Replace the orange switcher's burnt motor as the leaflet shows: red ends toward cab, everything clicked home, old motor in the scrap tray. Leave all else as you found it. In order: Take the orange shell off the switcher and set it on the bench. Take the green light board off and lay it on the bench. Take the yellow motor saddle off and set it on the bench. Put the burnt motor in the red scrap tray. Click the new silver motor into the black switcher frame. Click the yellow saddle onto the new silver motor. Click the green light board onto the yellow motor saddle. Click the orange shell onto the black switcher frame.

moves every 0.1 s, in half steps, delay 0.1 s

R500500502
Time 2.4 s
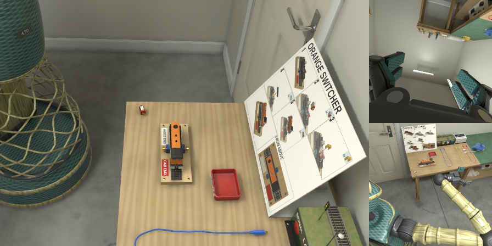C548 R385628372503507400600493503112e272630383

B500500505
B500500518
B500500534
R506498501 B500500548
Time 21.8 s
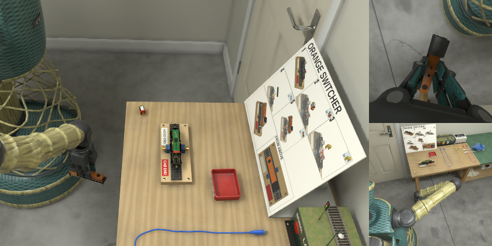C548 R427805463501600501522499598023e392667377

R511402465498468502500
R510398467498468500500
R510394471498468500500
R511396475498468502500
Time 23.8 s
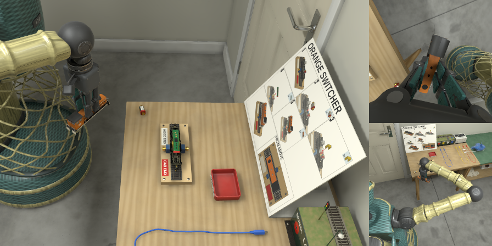C548 R447695442500600501412500547023e350628374

R590474453498460498500
R592490450500464498500
R596500450500466498500
R594508450500466498500
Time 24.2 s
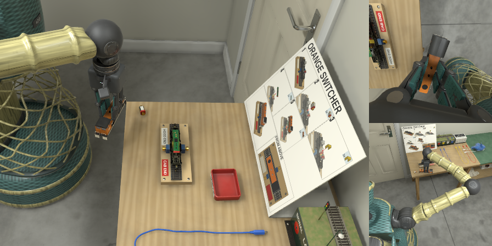C548 R467689431499600500402499519023e362621378

R586522454500470498500
R575536460499474496500
R552558473497482496500
R526570486498490498500
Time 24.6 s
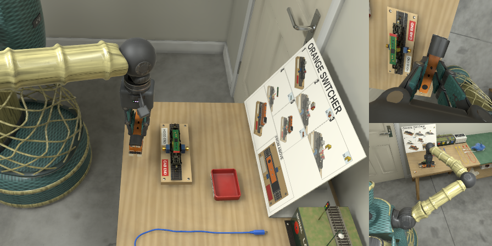C548 R485696422499600500400499497023e374621381

R509562494
R502546498
R498532502
R498522502
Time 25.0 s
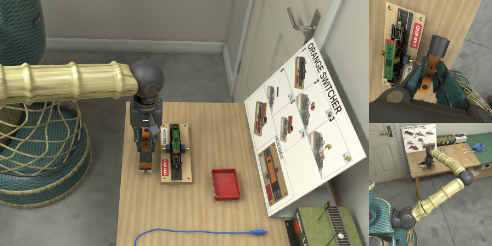C548 R487708421500600500400500494023e377625380

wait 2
R500504500
hold
R500504500502500500519
hold
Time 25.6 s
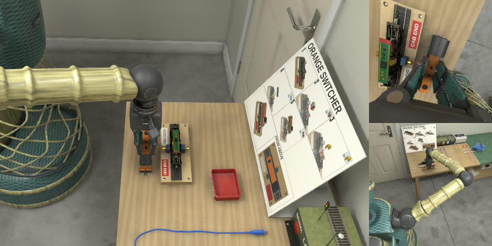C548 R487710421500600499400500495023e377625380

hold
hold
R498494502
R498484502
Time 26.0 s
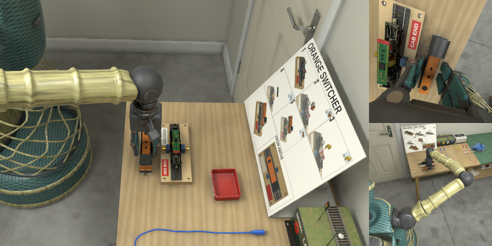C548 R487710421500600500400500494042e376625380

R502470502500500500490
R509450504
R523438512
R548450523
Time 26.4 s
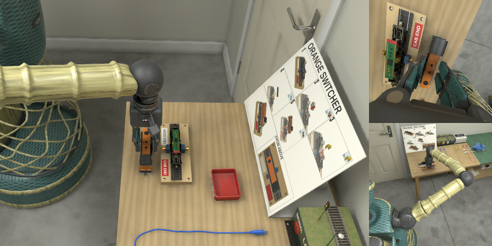C548 R488702421500600500400500495032e377622382

R570472531
R572492532
R561500528
R542502518
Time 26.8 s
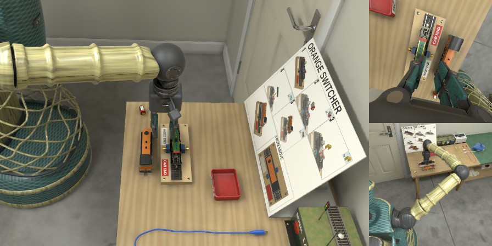C548 R502697427500600500400500494032e391617390

R527500511
R511500506
hold
hold
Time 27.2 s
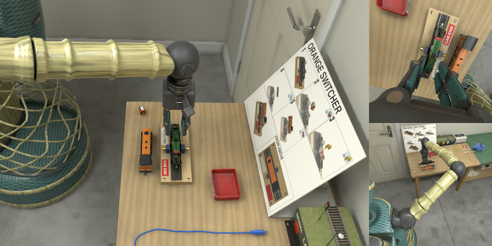C548 R507697429500600500400500494032e395616392

hold
R500510502
R500522502
R500526500
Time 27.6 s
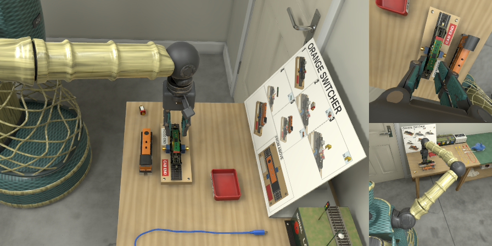C548 R507700429500600500400500494032e395617392

R498520500
R498510502
hold
R500500502
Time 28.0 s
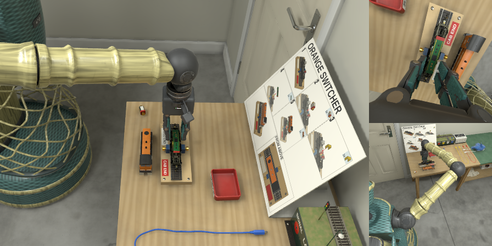C548 R507703429500600500400500495032e396618391

R500500500500500500469
hold
hold
hold
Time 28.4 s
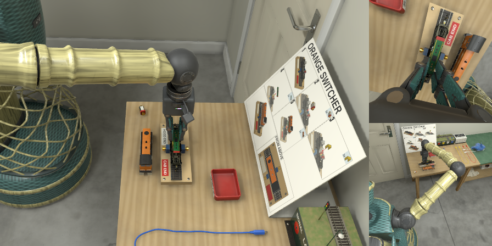C548 R507703429500600500400500495016e396618391

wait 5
R498498502
hold
R499498504
hold
hold
R499488504
R499478504
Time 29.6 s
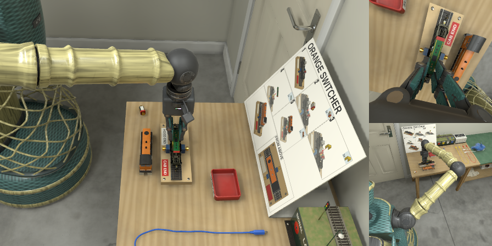C548 R507702429500600500400500494016e396618391

R501464504
R506460507
R521470520
R536484535
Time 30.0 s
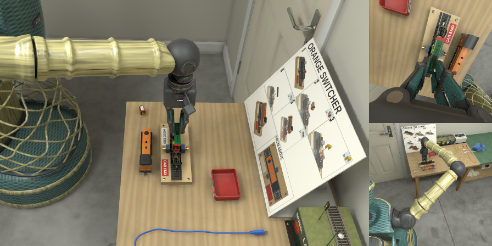C548 R509695431500600501400500495016e397615393

R554500552
R566512562
R564534560
R553554550
